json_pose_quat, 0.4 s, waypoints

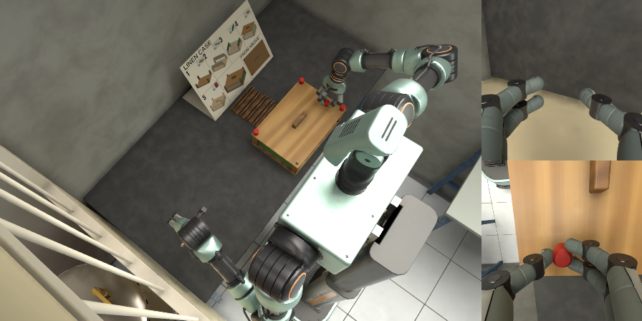R 295 -485 958, 0 14 -99, 100 -2 0, 11, tips 0 -16 145, 12 11 146, -12 13 147. L 399 248 1067, 38 -5 -92, -93 -2 -38, 40, tips 0 29 145, 12 -28 147, -12 -28 147. Base. Camera 53 354 2368, 24 -29 -93, -80 -60 -2
{"right": {"position": [0.295, -0.485, 0.958], "rotation": [0.048, -0.712, -0.699, -0.050], "gripper": 0.011, "thumb": [0.000, -0.016, 0.145], "index": [0.012, 0.011, 0.146], "middle": [-0.012, 0.013, 0.147]}, "left": {"position": [0.399, 0.248, 1.067], "rotation": [0.117, -0.697, 0.690, -0.155], "gripper": 0.040, "thumb": [0.000, 0.029, 0.145], "index": [0.012, -0.028, 0.147], "middle": [-0.012, -0.028, 0.147]}, "base": [0.000, 0.000, 0.000]}

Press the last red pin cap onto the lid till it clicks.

{"right": {"position": [0.276, -0.323, 0.965], "rotation": [0.052, -0.712, -0.699, -0.049], "gripper": 0.000, "thumb": [0.000, 0.001, 0.137], "index": [0.012, -0.002, 0.140], "middle": [-0.012, -0.005, 0.139]}, "left": {"position": [0.399, 0.249, 1.067]}}
